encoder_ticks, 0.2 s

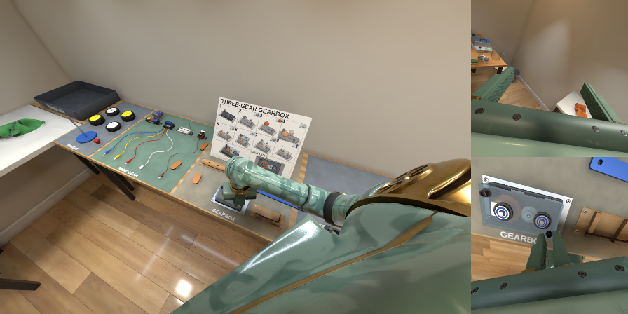R joints 14 29 -34 116 82 -134 -58, 332 -194 60, -1 1 -100, -48 -88 -1, 12. L joints 67 24 43 139 109 121 -59, 222 635 610, 32 95 -7, 91 -28 29, 110. Torso joints 427. Base. Head -31 48. Camera 106 -41 640, 57 -34 -75, -52 -85 0
2203,2377,1661,3373,2977,520,1383,12,2805,2318,2538,3629,3291,3422,1375,110,427,0,0,2048,1692,2599

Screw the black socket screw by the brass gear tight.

2215,2402,1637,3377,2972,554,1070,12,2805,2317,2538,3629,3292,3422,1375,110,427,0,0,2048,1693,2599
